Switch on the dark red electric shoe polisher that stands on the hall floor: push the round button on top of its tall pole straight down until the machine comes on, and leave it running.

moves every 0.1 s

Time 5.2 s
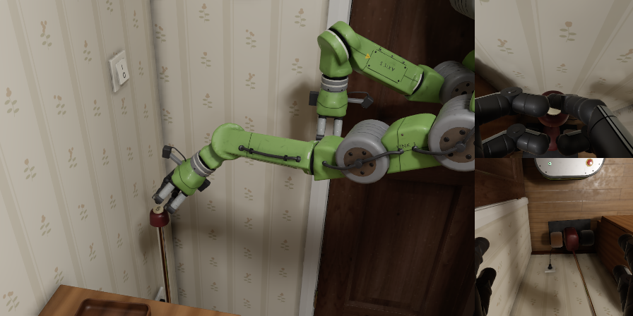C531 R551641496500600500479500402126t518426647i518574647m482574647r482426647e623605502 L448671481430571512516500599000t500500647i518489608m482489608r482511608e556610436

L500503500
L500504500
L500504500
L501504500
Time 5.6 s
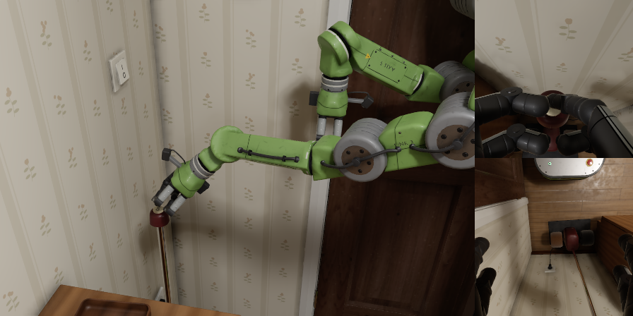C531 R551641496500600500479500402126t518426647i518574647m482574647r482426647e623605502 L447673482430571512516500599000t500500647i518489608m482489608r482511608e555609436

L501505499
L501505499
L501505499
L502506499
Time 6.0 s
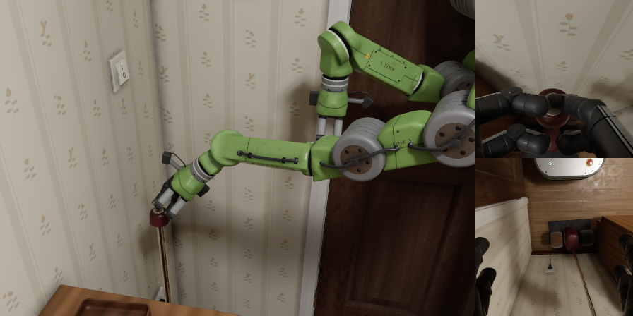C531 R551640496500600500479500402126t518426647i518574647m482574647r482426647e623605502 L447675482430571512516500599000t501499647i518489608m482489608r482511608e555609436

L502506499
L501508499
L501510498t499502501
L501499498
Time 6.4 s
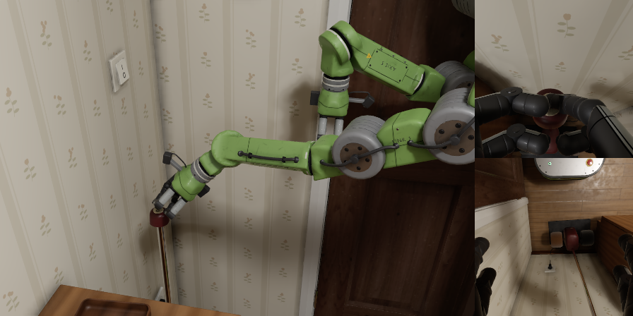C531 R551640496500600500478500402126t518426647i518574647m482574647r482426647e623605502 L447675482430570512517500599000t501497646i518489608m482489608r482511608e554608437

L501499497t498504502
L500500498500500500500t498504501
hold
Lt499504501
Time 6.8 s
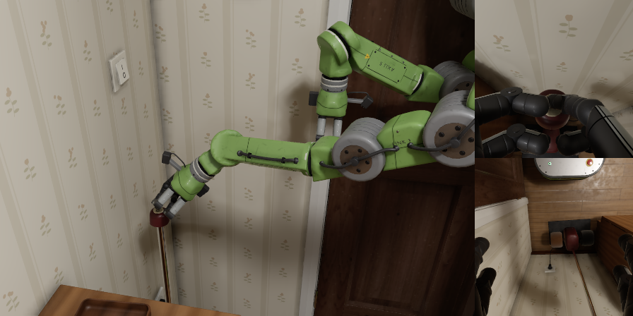C531 R551641496500600500479500402126t518426647i518574647m482574647r482426647e623605502 L447675482430570512516500599000t500500647i518489608m482489608r482511608e555609437

Lt499504501
hold
L502500499t500501500
L503491499t500503501
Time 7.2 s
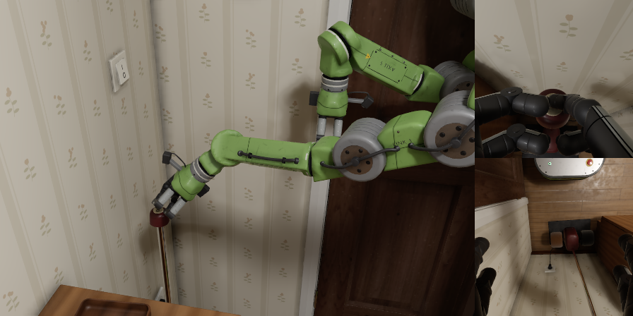C531 R551641496500600500479500402126t518426647i518574647m482574647r482426647e623605502 L447674481430570512516500599000t500501647i518489608m482489608r482511608e555609436

L505481498t500501500
L513471494t500501500
L522467489t500498500
L531472484t500498500
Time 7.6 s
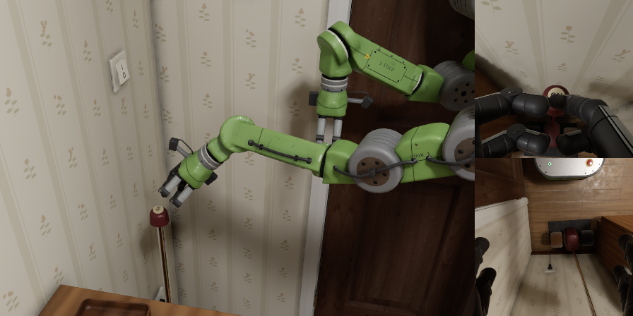C531 R551641496500600500478500402126t518426647i518574647m482574647r482426647e623605502 L454663479430570512517500599000t500502647i518489608m482489608r482511608e562613432

L536479482
L536488483
L531493485
L523496489
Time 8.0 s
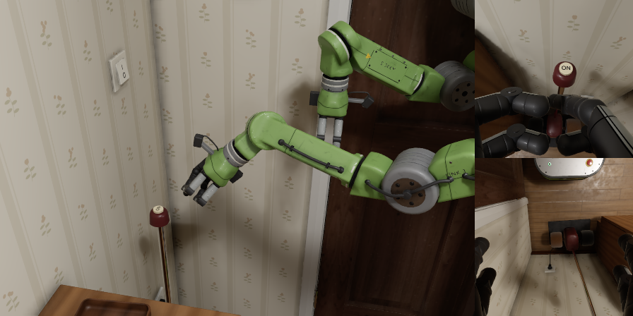C531 R551640496500600500479500402126t518426647i518574647m482574647r482426647e623605502 L468658472430570512517500599000t500501647i518489608m482489608r482511608e576619425

L517497492
L510499496
hold
hold
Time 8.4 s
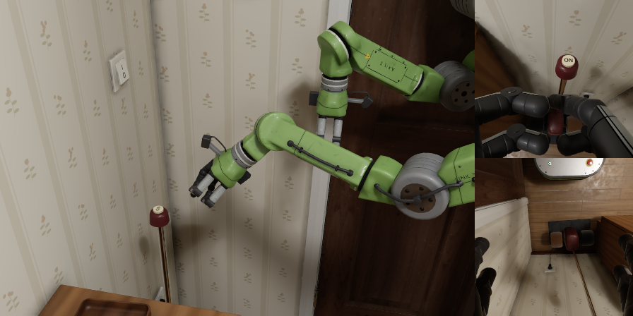C531 R551640496500600500479500402126t518426647i518574647m482574647r482426647e623605502 L471658470430571512517500599000t500501647i518489608m482489608r482511608e580620422

hold
hold
hold
hold
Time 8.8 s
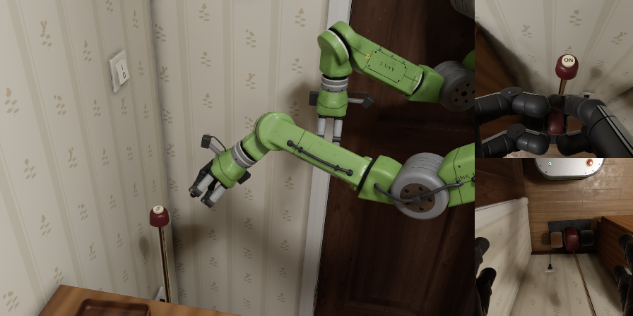C531 R551641496500600500479500402126t518426647i518574647m482574647r482426647e623605502 L471658470430571512516500599000t500501647i518489608m482489608r482511608e580620422

hold
hold
hold
hold
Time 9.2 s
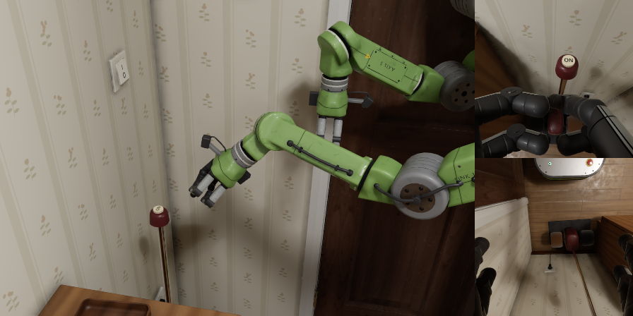C531 R551641496500600500479500402126t518426647i518574647m482574647r482426647e623605502 L471658470430571512516500599000t500501647i518489608m482489608r482511608e580620422

hold
hold
hold
hold
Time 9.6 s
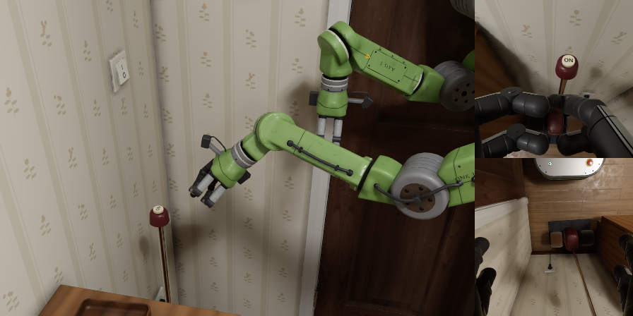C531 R551641496500600500479500402126t518426647i518574647m482574647r482426647e623605502 L471658470430571512516500599000t500501647i518489608m482489608r482511608e580620422

hold
hold
hold
hold
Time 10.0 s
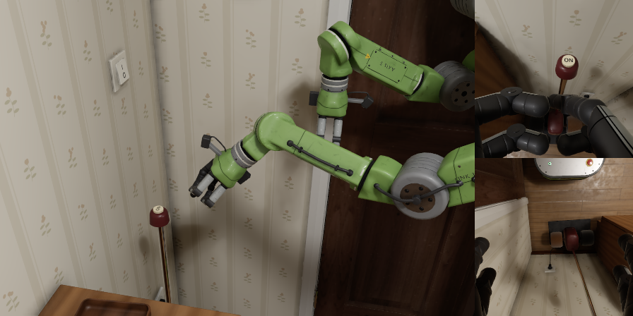C531 R551641496500600500479500402126t518426647i518574647m482574647r482426647e623605502 L471658470430571512516500599000t500501647i518489608m482489608r482511608e580620422

hold
hold
hold
hold
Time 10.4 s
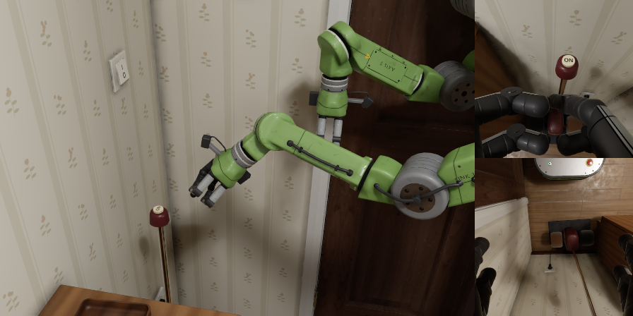C531 R551641496500600500479500402126t518426647i518574647m482574647r482426647e623605502 L471658470430571512516500599000t500501647i518489608m482489608r482511608e580620422

hold
hold
hold
hold
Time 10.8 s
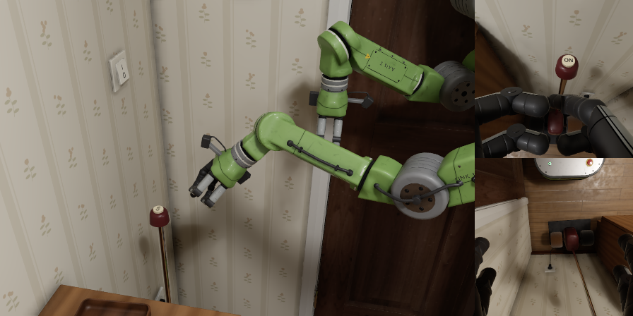C531 R551641496500600500479500402126t518426647i518574647m482574647r482426647e623605502 L471658470430571512516500599000t500501647i518489608m482489608r482511608e580620422

done
